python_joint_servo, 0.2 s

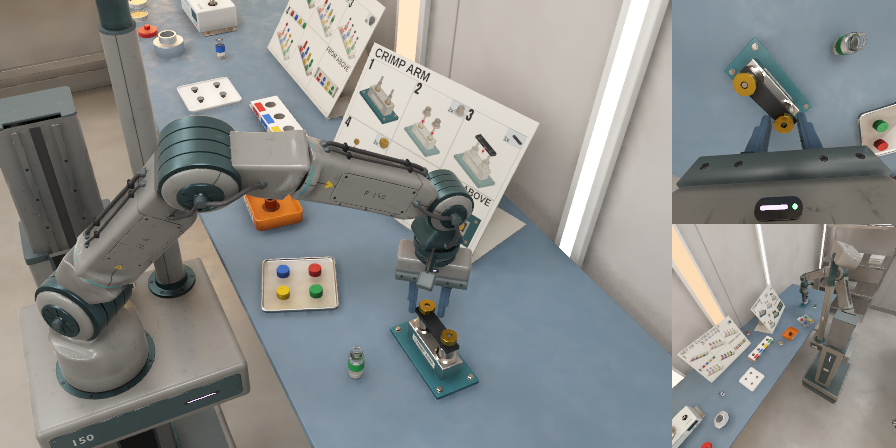R joints -44 34 34 89 -20 64 -62, 268 504 90, -1 -1 -100, -58 -81 1, 36. Torso joints 446. Base. Camera 903 47 929, -69 32 -65, 41 91 0
arm.servo_j([-0.773, 0.585, 0.590, 1.549, -0.342, 1.124, -1.079])
arm.gripper.move(0.036)
torso.move(0.446)
base.move(0.000, 0.000, 0.000)

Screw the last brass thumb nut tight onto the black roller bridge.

arm.servo_j([-0.690, 0.614, 0.719, 1.559, -0.422, 1.136, -1.559])
